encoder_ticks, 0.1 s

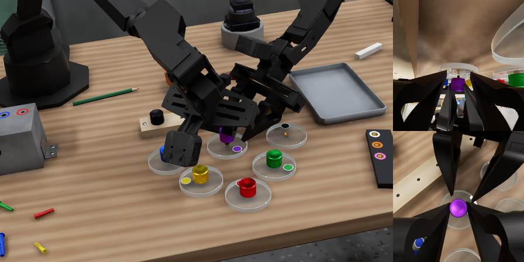R joints 33 36 78 29 78 63, 397 -132 756, -39 31 -87, 63 78 0, 24. L joints 61 42 81 -8 3 8, 381 -106 743, 40 -70 -60, 87 49 0, 36. Camera 1090 -263 1258, -81 10 -57, 18 98 -9
2429,2460,2933,2376,2932,2767,24,2742,2530,2971,1960,2085,2138,36

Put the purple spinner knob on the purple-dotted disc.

2429,2460,2933,2376,2932,2767,19,2742,2530,2971,1955,2085,2143,36
